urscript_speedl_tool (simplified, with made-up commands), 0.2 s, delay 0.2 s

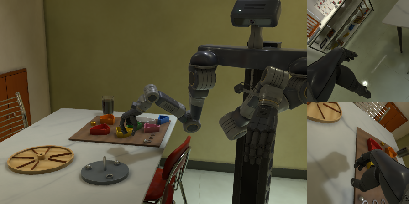R -114 541 1525, -1 100 0, -87 -1 50, 29, tips 15 25 124, 24 68 125, 6 69 125, -10 40 66, -22 39 60. L 306 384 919, 0 100 0, 52 0 85, 96, tips 15 12 123, 21 -106 124, 4 -106 125, -12 -107 122, -28 -104 102. Base. Camera 627, 0 25 97, 100 -1 0

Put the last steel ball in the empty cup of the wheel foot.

right: speedl(in_tool([-0.140, -0.052, 0.063, -0.05, 0.00, 0.44]), a=5)
right: rq_move(178)
right: set_thumb([0.000, 0.000, 0.000])
right: set_index([0.000, 0.000, 0.000])
right: set_middle([0.000, 0.000, 0.000])
right: set_ring([0.000, 0.000, 0.000])
right: set_little([0.000, 0.000, 0.000])
left: speedl(in_tool([-0.002, 0.000, 0.000, 0.00, 0.00, 0.00]), a=5)
left: rq_move(0)
left: set_thumb([0.000, 0.000, 0.000])
left: set_index([0.000, 0.000, 0.000])
left: set_middle([0.000, 0.000, 0.000])
left: set_ring([0.000, 0.000, 0.000])
left: set_little([0.000, 0.000, 0.000])
set_base([0.000, 0.000, 0.00])
